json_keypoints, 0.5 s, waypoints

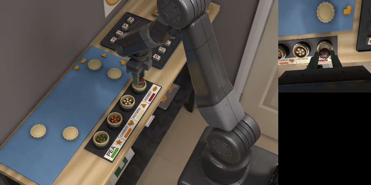R 472 -177 74, 1 1 -100, -1 -100 -1, 35. Base. Camera 13 663 1226, 29 -54 -79, -88 -48 0
{"arm": {"points": [471.1, -177.7, 194.4, 471.9, -149.7, 74.6, 471.6, -204.4, 74.3]}, "base": [0.0, 0.0, 0.000]}

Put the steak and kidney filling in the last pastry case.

{"arm": {"points": [470.9, -178.3, 192.5, 471.6, -151.6, 72.5, 471.2, -205.1, 72.5]}}
